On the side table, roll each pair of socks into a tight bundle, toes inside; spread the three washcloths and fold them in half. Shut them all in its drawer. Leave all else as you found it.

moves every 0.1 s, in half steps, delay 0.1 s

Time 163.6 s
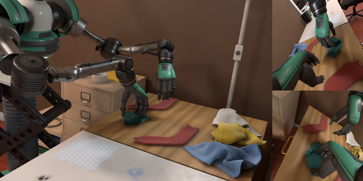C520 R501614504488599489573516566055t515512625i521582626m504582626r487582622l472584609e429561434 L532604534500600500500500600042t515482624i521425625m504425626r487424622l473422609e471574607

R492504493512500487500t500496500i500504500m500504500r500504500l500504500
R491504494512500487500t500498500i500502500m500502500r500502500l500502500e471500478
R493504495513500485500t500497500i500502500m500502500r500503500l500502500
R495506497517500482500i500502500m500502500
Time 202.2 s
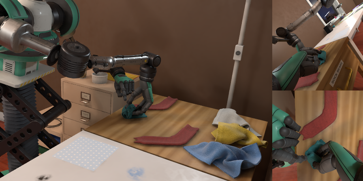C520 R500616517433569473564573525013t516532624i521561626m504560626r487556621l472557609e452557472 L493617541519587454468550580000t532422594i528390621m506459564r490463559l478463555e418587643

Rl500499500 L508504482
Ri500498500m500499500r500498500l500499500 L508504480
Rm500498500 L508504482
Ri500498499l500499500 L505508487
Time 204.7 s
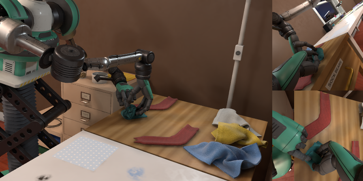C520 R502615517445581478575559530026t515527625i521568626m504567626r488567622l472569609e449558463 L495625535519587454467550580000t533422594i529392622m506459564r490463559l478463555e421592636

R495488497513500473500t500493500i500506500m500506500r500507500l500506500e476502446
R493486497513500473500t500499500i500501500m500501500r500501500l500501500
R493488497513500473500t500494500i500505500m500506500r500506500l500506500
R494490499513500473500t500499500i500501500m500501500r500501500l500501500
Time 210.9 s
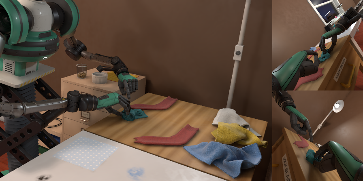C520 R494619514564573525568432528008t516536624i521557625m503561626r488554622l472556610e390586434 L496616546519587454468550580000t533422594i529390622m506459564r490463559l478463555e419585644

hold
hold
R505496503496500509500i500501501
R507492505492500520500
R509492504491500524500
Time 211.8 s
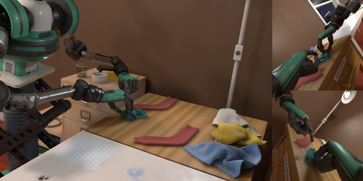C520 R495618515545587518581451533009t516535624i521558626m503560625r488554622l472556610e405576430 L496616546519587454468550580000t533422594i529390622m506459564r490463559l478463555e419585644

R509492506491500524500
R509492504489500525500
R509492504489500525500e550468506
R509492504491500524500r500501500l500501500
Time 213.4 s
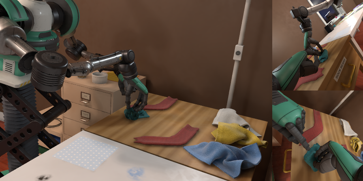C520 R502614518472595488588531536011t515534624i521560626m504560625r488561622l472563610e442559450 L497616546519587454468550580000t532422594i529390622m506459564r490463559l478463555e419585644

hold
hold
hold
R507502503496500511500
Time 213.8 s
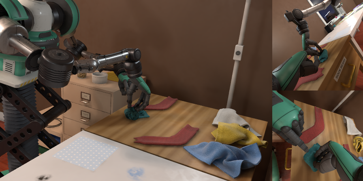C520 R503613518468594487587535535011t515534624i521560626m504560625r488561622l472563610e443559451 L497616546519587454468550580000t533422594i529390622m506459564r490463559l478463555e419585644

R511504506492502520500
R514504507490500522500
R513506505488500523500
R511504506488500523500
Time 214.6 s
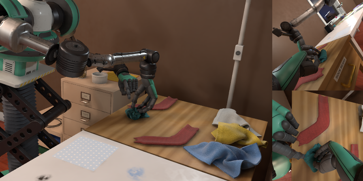C520 R507615520440576476571565529011t515534624i521560626m504560625r488561622l472563610e453555475 L497616546519587454468550580000t532422594i529390622m506459564r490463559l478463555e419585644

R511504504490500522500e514470587
R509500502495502513500
hold
hold
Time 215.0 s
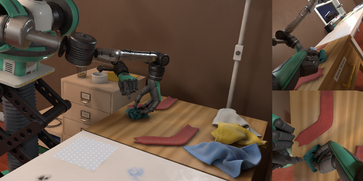C520 R508615521430566472561575525012t515533624i521560626m503561625r488561622l472563610e455551488 L497616547519587454468550580000t532422594i529390622m506459564r490463559l478463555e419585644

R500500498500500498500
hold
hold
hold
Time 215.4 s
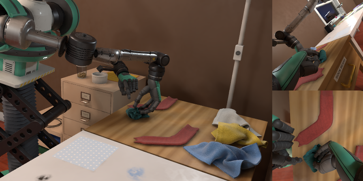C520 R508615521431567472562575525012t515533624i521560626m503561625r488561622l472563610e455551487 L497616546519587454468550580000t532422594i529390622m506459564r490463559l478463555e419585644

hold
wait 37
R497498496501500496500t500498500i500503500m501502500r500502500l500502500
R495496495504500489500m501503500r500503500l500503500
R491496494506500489500t501495500i500506500m500505500r500505500l501505500
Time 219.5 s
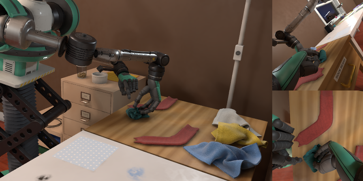C520 R508615521432568472564573525014t514532624i521561626m504562625r488562622l472564610e455551482 L497616546519587454468550580000t532422594i529390622m506459564r490463559l478463555e419585644

R491494494506500489500t501498500i500503500m500502500r500502500l501502500
R491494494506500489500t500494500i500506500m500506500r500506500l500505500
R491496496505500487500t500498500i500502500m500502500r500502500l500502500
R489498496507500484500t500494500i500506500m500506500r500506500l500506500
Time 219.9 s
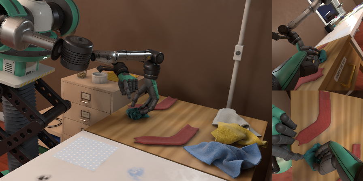C520 R506614519438575475569566528022t515528624i521565625m504565625r487566622l473568610e454552473 L497616546519587454468550580000t533422594i529390622m506459564r490463559l478463555e419585644

R489500494510500480500t500498500i500502500m500502500r500502500l500502500
R489502494510500478500t500494500i500506500m500506500r500506500l500506500
R489502496510500478500t500498500i500502500m500502500r500502500l500502500
R487502497510500478500t500494500i499507500m500506500r500505500l500506500
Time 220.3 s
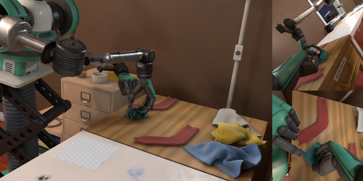C520 R505615519452586480580552532034t515523624i521571625m504572625r487573622l472574610e449554459 L497616546519587454468550580000t532422594i529390622m506459564r490463559l478463555e419585644

R487502495510500478500t500498500i499504500m500502500r500501500l500502500e475502450
R487502495510498478500t500494500i499508500m500506500r500505500l500505499
R489500496512498477500t500497500i500505500m500502500r500502500l500502499
R487502497512500477500t500494500i500509499m500506500r500506500l500506500
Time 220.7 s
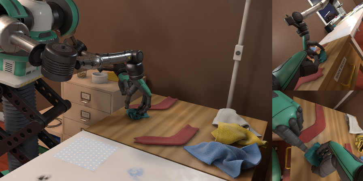C520 R503615518468594486587535535044t515518624i520577625m504577625r487577622l472579609e443555448 L497616546519587454468550580000t533422594i529390622m506459564r490463559l478463555e419585644

R489502496510500478500t500497500i500505500m500502500r500502500l500502500
R491506496511500475500t500496500i500506500m500503500r500504500l500503500
R493508497511500473500
R492508500511500473500i501500500
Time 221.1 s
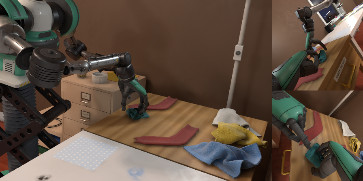C520 R502616517484598493591518537053t515514624i521584625m504580625r487580622l472582609e438557442 L497616546519587454468550580000t532422594i529390622m506459564r490463559l478463555e419585644

R494508499513500473500i500497500m500501500l500501500
R493510497513500473500
R493510497513500473500i500498500
R494510499513500473500
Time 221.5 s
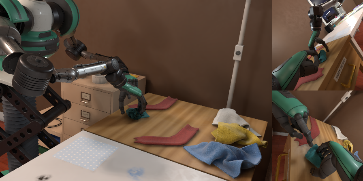C520 R501618517504600502593495537055t515512624i521583625m504581625r487582622l472584609e430562436 L497616546519587454468550580000t532422594i529390622m506459564r490463559l478463555e419585644

R494510499511500473500t500502500i500497500m500498500r500498500l500498500
R496506501508500480500t501504500i500498500m500499500r500495500l500495500
R500502502504500489500t500502500i500498500m500498500r500498500l500498500e489506494
R505502503502500491500t500501500r500496500l500496500
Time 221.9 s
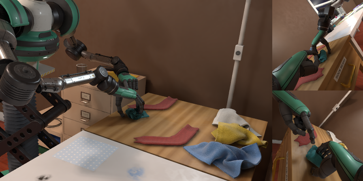C520 R501619517524597510590475536051t515515624i521581625m504580625r487579622l472581609e422567433 L496616546519587454468550580000t532422594i529390622m506459564r490463559l478463555e419585644

R506502501502500491500t501506500i500496500m500498500r500496500l500496500
R506502501503500493500t501511499i500494500m500497500
R506504501505500493500r500497500l500498500
R505502503505500493500t501511498i500493499m500495499r500496499l500497500
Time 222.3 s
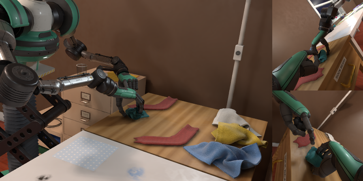C520 R502619518528595511588470536043t515520624i521577625m504578625r487575622l472577609e421568433 L496616546519587454468550580000t533422594i529390622m506459564r490463559l478463555e419585644

R504500501502500491500t500510498i500493499m500494499r500495499l500495500
R504498501502500491500t500509498i500493499m500494499r500496500
R504500501503500493500t500506499i500495500m500496500r500496500l501496500
R505500503503500493500t500505500i500495500m500496500r500496500l501496500
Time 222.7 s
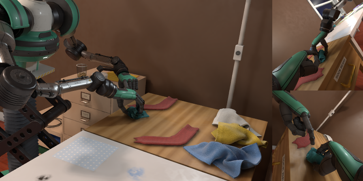C520 R503619518534593513586463535023t516532622i521568624m504571624r487570622l472572609e419571433 L497616546519587454468550580000t532422594i529390622m506459564r490463559l478463555e419585644

R505500503503500495500t500504500m500496500
R504498501503500495500t500505499i500495499m500496500r500496500l500496500
R504496501501500496500t500506499i500495499m500496500r500496500l500496500
R504498501501500496500i500495499m500496500l500496500
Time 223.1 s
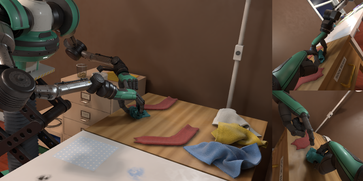C520 R504619519538591515585459534015t516536622i521565624m504567625r487565621l473567609e418572433 L497616546519587454468550580000t533422594i529390622m506459564r490463559l478463555e419585644

R503498504501500496500m500496499r500497500
Rt501505498i500495499m500496499r500497500l500497500
R500500500t501505499
Rt500503500i500497500
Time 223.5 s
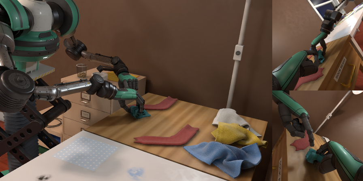C520 R505619519540590516584457534012t516537622i521563624m504565625r487561621l473563609e418573434 L497616546519587454468550580000t532422594i529390622m506459564r490463559l478463555e419585644

Rt500501500m500498500r500499500l500499500
Rt500500501i500498500r500499500l500499500
Rt500499500r500498500l500498500
Ri500499500
Rr500498500
Rt500500501
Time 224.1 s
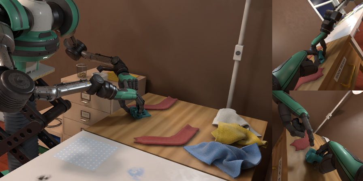C520 R505619519540590516584457534015t515533623i521563625m504564625r487559622l473560609e418573434 L497616546519587454468550580000t532422594i529390622m506459564r490463559l478463555e419585644

Rt500499501m500499500
hold
Rl500499500
Rr500499500
Rm500499500
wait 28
R504498501495500513500
R511496504489500527500
R513494505486500532500t500499500i500501500r500502500l500502500
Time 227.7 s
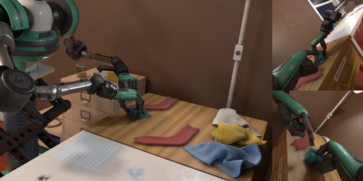C520 R505619519534593513586463535016t515532624i521562625m504564625r487557622l472559609e422569434 L496616546519587454468550580000t533422594i529390622m506459564r490463559l478463555e419585644

R509496504486500531500m501500500r500505500l500505500
R509494502486500532500t500499500m500501500r500507500l500507500
R509494502486500532500r500505500l500505500e550460526
R511494504486500532500
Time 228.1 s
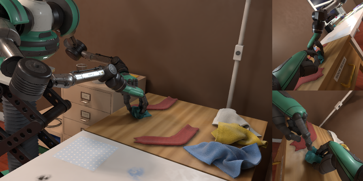C520 R507618520511599504592488537019t515530625i521563625m504564626r487563622l472565609e433561439 L497616546519587454468550580000t532422594i529390622m506459564r490463559l478463555e419585644

R511496504486500532500m500499500
R511496504486500532500
R511496504488502531500l500499500
R509496504488502531500t500501500
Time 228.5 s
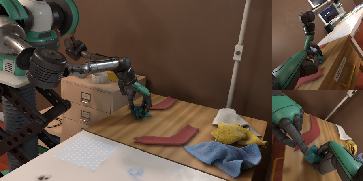C520 R508618520490599495592511537019t515530625i521564625m504564626r487564622l472566609e440557445 L497616546519587454468550580000t533422594i529390622m506459564r490463559l478463555e419585644

R509498504486500532500r500499500
R511498506486500532500t500502500i499499501m500499500
R511496506486500532500i500501500r500498500l500499500
R511496504486500532500i500499500r500499500
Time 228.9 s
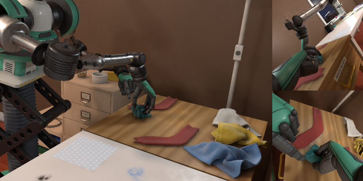C520 R509617521464592485585539534019t515530625i521563626m504564626r487563622l472565609e449554460 L497616546519587454468550580000t533422594i529390622m506459564r490463559l478463555e419585644

R511498504486500530500m500498499
R509498504486500530500t499502499i500498500
R509498502486502530500i500498500m500498499
R511498502489502527500
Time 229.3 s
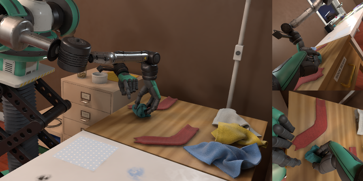C520 R510617521446581478575558531017t515531625i521563625m504563625r487563622l472565609e453552472 L497616546519587454468550580000t533422594i529390622m506459564r490463559l478463555e419585644

R511498502490500522500t500502500
R506498501492500518500
R502498500494500509500
hold
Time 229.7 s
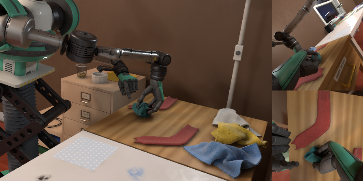C520 R511616522431567473562574526016t515531625i521562626m504562625r487563622l472565609e454549496 L497616546519587454468550580000t533422594i529390622m506459564r490463559l478463555e419585644

Rt500502499m501498500
hold
Rt500502499
Rm500499500
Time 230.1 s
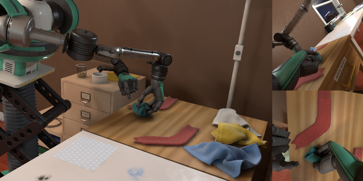C520 R511616522431567472562574525015t515531624i521562626m505562625r487563622l472565609e454549496 L497616546519587454468550580000t533422594i529390622m506459564r490463559l478463555e419585644

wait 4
Rm499500500
Ri500500499
hold
Rt501502500
hold
hold
Rt500502500i499500500 L502500500
L509498496
L518498490
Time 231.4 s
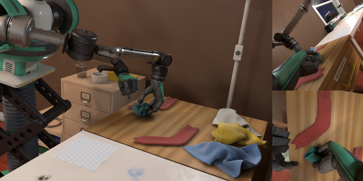C520 R511616522432567472562574525016t515532625i521562625m503562626r487563622l472565609e454549496 L497616546519587454468550580000t533422594i529390622m506459564r490463559l478463555e420585644

Ri500499501m501499500 L523500485
L526500486
Rm501499499 L526498486
L524500487
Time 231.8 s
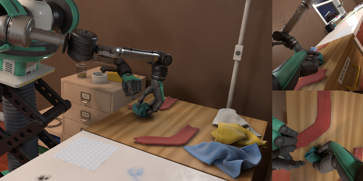C520 R511616522432567472562574525015t515532625i520562626m504562626r487563622l472565609e454549496 L502616544519587454468550580000t532422594i529390622m506459564r490463559l478463555e425588640

Ri501499500 L516510488
Ri501499499 L507518492
Rt499501499 L503522495
L503522495
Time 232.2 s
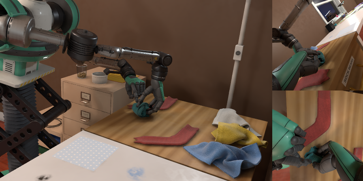C520 R511616522432567472562574525015t515532625i521562625m505562625r487563622l472565609e454549496 L505619541519587454467550580000t532422594i529390622m506459564r490463559l478463555e426590637

Rm499500500 L503522493
L503520493
L504514497
Rm500499500
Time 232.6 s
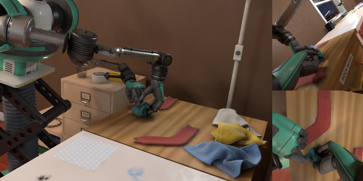C520 R511616522432567472562574525016t515532624i521563625m504562625r487563622l472565609e454549496 L506624540519586454467550580000t533422594i529389621m506459564r490463559l478463555e426591635

Ri499498500
Rt500501500
Ri499497499
Rt500500501i500498499m500500499r500501500l500501500 Li500502500
R502498502501500496500
R502498502503500493500t500499500i500499500m500502500r500502500l500502500
